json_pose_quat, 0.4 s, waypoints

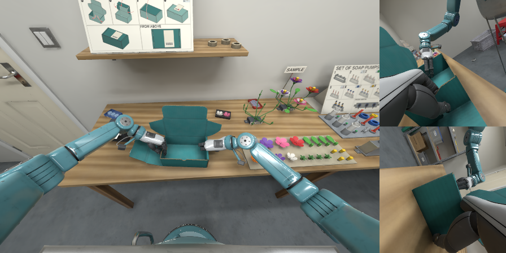R 504 -82 18, 43 26 -86, -8 97 25, 9, tips 14 34 123, 21 58 124, 5 58 124. L 462 135 35, -18 -21 -96, -7 98 -20, 0, tips 14 -44 124, 16 -57 126, 7 -46 61. Base. Head 0 48. Camera 143 0 586, 67 0 -74, 0 -100 0
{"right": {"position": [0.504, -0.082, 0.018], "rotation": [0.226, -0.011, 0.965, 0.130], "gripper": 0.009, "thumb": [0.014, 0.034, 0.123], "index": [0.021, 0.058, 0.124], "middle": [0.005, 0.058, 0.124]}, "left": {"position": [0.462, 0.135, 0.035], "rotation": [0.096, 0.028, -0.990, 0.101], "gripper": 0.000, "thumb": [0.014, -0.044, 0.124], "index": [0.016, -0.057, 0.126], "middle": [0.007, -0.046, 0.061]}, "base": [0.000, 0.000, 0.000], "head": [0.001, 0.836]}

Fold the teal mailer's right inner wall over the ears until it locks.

{"right": {"position": [0.503, -0.083, 0.008], "rotation": [0.231, -0.017, 0.964, 0.131], "gripper": 0.000, "thumb": [0.016, 0.039, 0.122], "index": [0.021, 0.057, 0.124]}, "left": {"position": [0.464, 0.135, 0.034], "thumb": [0.018, -0.050, 0.122], "index": [0.017, -0.047, 0.123], "middle": [0.006, -0.045, 0.063]}, "head": [0.000, 0.833]}
